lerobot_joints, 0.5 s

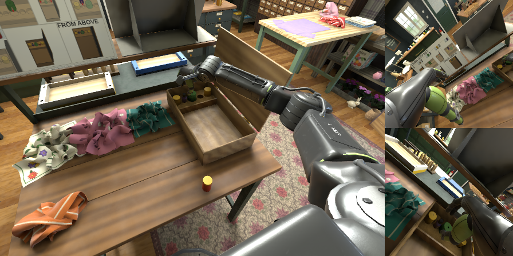R joints 65 43 -64 74 45 -45 31, 691 -270 152, 27 1 -96, 96 9 27, 46, tips 15 16 124, 24 77 125, 6 77 125, -10 40 66, -22 40 59. L joints 127 10 -81 55 84 -98 45, 553 64 557, 0 0 -100, -100 0 0, 96, tips 15 12 123, 21 -106 124, 4 -106 125, -13 -107 122, -28 -104 102. Torso joints 436. Base. Head -25 48. Camera 97 -20 607, 60 -29 -74, -42 -91 1
{"right_j1.pos": 65.2, "right_j2.pos": 42.8, "right_j3.pos": -64.1, "right_j4.pos": 74.3, "right_j5.pos": 45.3, "right_j6.pos": -44.8, "right_j7.pos": 31.3, "right_grip.pos": 48, "right_thumb_x.pos": 14.5, "right_thumb_y.pos": 16.2, "right_thumb_z.pos": 124.2, "right_index_x.pos": 23.6, "right_index_y.pos": 77.4, "right_index_z.pos": 125.5, "right_middle_x.pos": 6.2, "right_middle_y.pos": 77.1, "right_middle_z.pos": 125.0, "right_ring_x.pos": -10.3, "right_ring_y.pos": 40.1, "right_ring_z.pos": 65.8, "right_little_x.pos": -21.7, "right_little_y.pos": 39.5, "right_little_z.pos": 59.5, "left_j1.pos": 127.3, "left_j2.pos": 10.0, "left_j3.pos": -80.7, "left_j4.pos": 55.2, "left_j5.pos": 84.3, "left_j6.pos": -98.0, "left_j7.pos": 44.5, "left_grip.pos": 100, "left_thumb_x.pos": 15.1, "left_thumb_y.pos": 12.0, "left_thumb_z.pos": 123.1, "left_index_x.pos": 21.1, "left_index_y.pos": -105.7, "left_index_z.pos": 124.2, "left_middle_x.pos": 4.0, "left_middle_y.pos": -106.2, "left_middle_z.pos": 125.3, "left_ring_x.pos": -12.5, "left_ring_y.pos": -106.9, "left_ring_z.pos": 121.5, "left_little_x.pos": -28.1, "left_little_y.pos": -104.4, "left_little_z.pos": 102.2, "t1.pos": 435.9, "forward.pos": 0.0, "left.pos": 0.0, "turn_left.pos": 0.0, "pan.pos": -25.0, "tilt.pos": 48.1}

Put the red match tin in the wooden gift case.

{"right_j1.pos": 58.5, "right_j2.pos": 57.9, "right_j3.pos": -63.4, "right_j4.pos": 99.7, "right_j5.pos": 51.7, "right_j6.pos": -42.5, "right_j7.pos": 26.2, "right_grip.pos": 48, "right_thumb_x.pos": 14.7, "right_thumb_y.pos": 16.0, "right_thumb_z.pos": 124.2, "right_index_x.pos": 23.6, "right_index_y.pos": 77.4, "right_index_z.pos": 125.4, "right_middle_x.pos": 6.1, "right_middle_y.pos": 77.2, "right_middle_z.pos": 125.0, "right_ring_x.pos": -10.4, "right_ring_y.pos": 40.2, "right_ring_z.pos": 65.9, "right_little_x.pos": -21.5, "right_little_y.pos": 39.5, "right_little_z.pos": 59.5, "left_j1.pos": 127.3, "left_j2.pos": 10.0, "left_j3.pos": -80.7, "left_j4.pos": 55.1, "left_j5.pos": 84.3, "left_j6.pos": -97.9, "left_j7.pos": 44.4, "left_grip.pos": 100, "left_thumb_x.pos": 15.1, "left_thumb_y.pos": 12.0, "left_thumb_z.pos": 123.1, "left_index_x.pos": 21.1, "left_index_y.pos": -105.7, "left_index_z.pos": 124.2, "left_middle_x.pos": 4.0, "left_middle_y.pos": -106.2, "left_middle_z.pos": 125.3, "left_ring_x.pos": -12.5, "left_ring_y.pos": -106.9, "left_ring_z.pos": 121.5, "left_little_x.pos": -28.1, "left_little_y.pos": -104.4, "left_little_z.pos": 102.2, "t1.pos": 435.9, "forward.pos": -0.1, "left.pos": 0.0, "turn_left.pos": 0.0, "pan.pos": -24.8, "tilt.pos": 48.0}
